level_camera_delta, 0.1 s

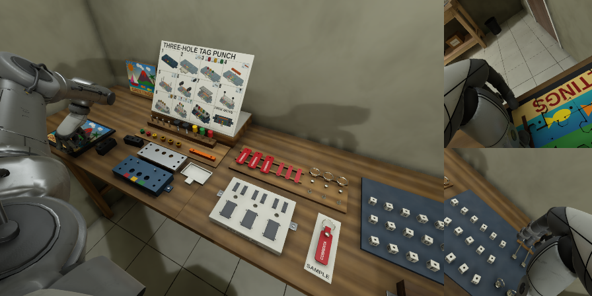R 577 334 93, 0 100 0, 34 0 94, 104, tips 9 -10 133, 25 112 135, 7 113 135, -11 113 131. L -572 524 585, -6 100 2, 42 1 91, 21, tips 15 -25 123, 18 -74 124, 7 -49 68, -11 -47 60. Base. Head 28 42. Camera 1383, 0 67 74, 100 0 0

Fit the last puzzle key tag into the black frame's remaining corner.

R500500500t500500500i500500500r500500500 L500499500500500500485t500497499i500503499m500500501r500500500 B500500500
